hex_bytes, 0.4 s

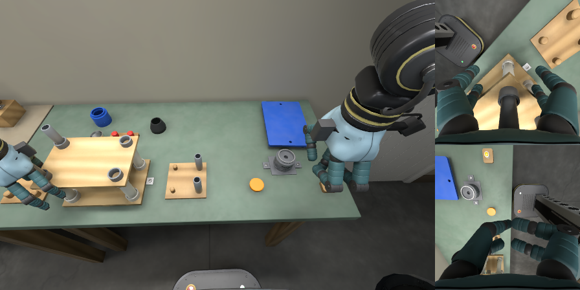R 188 315 183, 0 100 0, 4 0 -100, 0, tips 1 1 132, 19 13 105, -19 13 106, -19 -13 106. L -421 438 208, 0 100 2, -73 -1 68, 90, tips 19 53 131, 19 -53 131, -19 -53 131, -19 52 131. Base. Camera 557, 0 80 60, 100 0 0

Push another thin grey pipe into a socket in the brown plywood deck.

8027FB8028067F9800FFF8008008008008008008008008008008008008028017108008008003718007DA80080082C7FF8008248078007D1805800800800
